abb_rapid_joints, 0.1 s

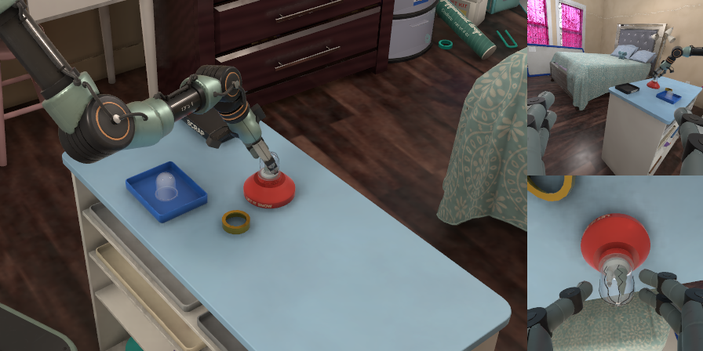R joints -4 38 85 23 -61 -53, 477 -532 96, 36 -26 -90, 58 82 0, 50, tips 0 -34 145, 12 34 147, -12 34 146. L joints 13 37 47 124 -91 -17, 495 356 224, 39 -92 -7, -91 -39 9, 126, tips 0 75 145, 12 -74 147, -12 -74 147. Torso joints 776. Base. Camera -797 -1260 1201, 68 39 -62, 50 -86 1
T_ROB_R: MoveAbsJ [-3.8,38.5,85.0,23.2,-60.7,-52.8], vmax, fine, tool0;
T_ROB_R: g_MoveTo 50.5;
T_ROB_R: Set_thumb [0.0,-33.6,145.3];
T_ROB_R: Set_index [11.5,34.1,146.5];
T_ROB_R: Set_middle [-11.5,33.8,146.3];
T_ROB_L: MoveAbsJ [12.7,36.7,47.0,124.1,-91.4,-17.2], vmax, fine, tool0;
T_ROB_L: g_MoveTo 126.1;
T_ROB_L: Set_thumb [0.0,75.1,145.4];
T_ROB_L: Set_index [11.5,-74.1,146.5];
T_ROB_L: Set_middle [-11.5,-74.1,146.5];
Set_torso [776.2];
Set_base [0.0,0.0,0.0];

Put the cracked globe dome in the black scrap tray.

T_ROB_R: MoveAbsJ [-2.0,36.8,81.3,22.2,-58.8,-54.6], vmax, fine, tool0;
T_ROB_R: g_MoveTo 34.0;
T_ROB_R: Set_thumb [0.0,-27.3,145.2];
T_ROB_R: Set_index [11.5,27.0,146.5];
T_ROB_R: Set_middle [-11.5,27.3,146.3];
Set_base [0.0,0.1,0.0];
